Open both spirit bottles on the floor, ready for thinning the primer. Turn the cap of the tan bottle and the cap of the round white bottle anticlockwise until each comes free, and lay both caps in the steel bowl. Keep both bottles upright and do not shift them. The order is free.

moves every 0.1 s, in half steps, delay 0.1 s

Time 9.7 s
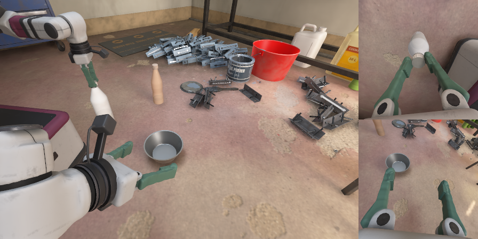C541 R487576305542556572586500450100e403535273 L413589409500600500519500402029e351530409

L505484499
L524488498
L549492496500502500500
L569496494
L581496492
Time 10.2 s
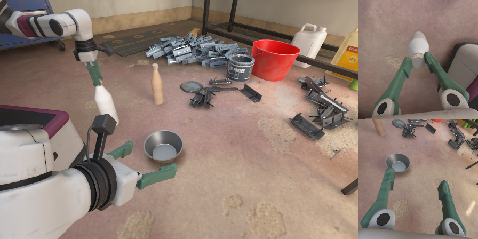C541 R487576305542556572586500450100e403535273 L421587408500600500519500402029e357531410

L595494488501498498500
L602492488501496498500
L602488488501496498500
L603486486501494498500
L602482483501494498500
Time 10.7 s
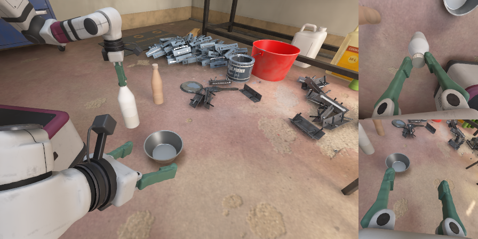C541 R487576305542556571586500450100e403535273 L448586405500600500521500402029e384538406

L601476482501494498500
L599468481499494497500
L596462477499494497500
L592458470501496498500
L585454461501498498500
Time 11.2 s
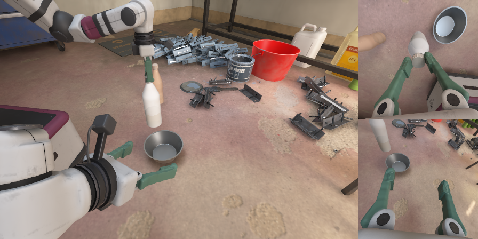C541 R487576305542556571586500450100e403535273 L476578399500600500527500404029e412534397

L574452448
L564458433501502498500
L550470418501506498500
L535480407498508499500
L522488402498508499500
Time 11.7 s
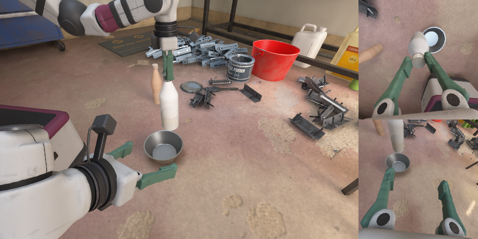C541 R487576305542556571586500450100e403535273 L493568381500600500525500403029e432525381

L514492397500510500500
L506496395500512500500
L501498394498514499500
L496496396498516499500
R502500501 L493494397500516500500
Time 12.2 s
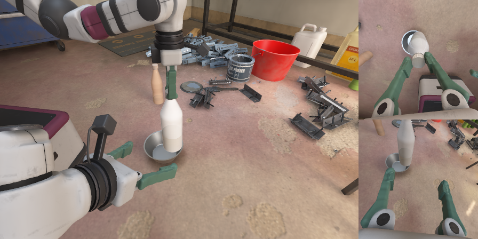C541 R487576305542556572586500450100e403535273 L496567352500600500513500401029e436521360

R507506511 L490490397500516500500
R516514523500498500500 L489486399498516499500
R524522535503498499500 L490480406498516499500
R527528541 L492478419498516499500
R522528538500500500500 L494482439498512499500
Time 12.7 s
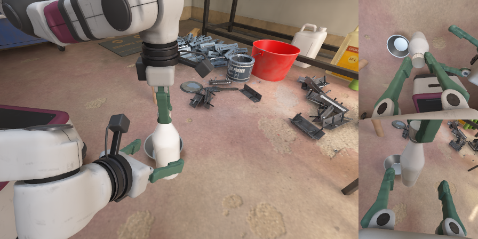C541 R491581311541555573587501451100e408532274 L494564325500600500498500400029e435515342

R513524529497500501500 L493486457499508502500
R510518519496502500500 L494488471500506500500
R505514512 L497492482500504500500
R501508505497502501500 L499496490
hold
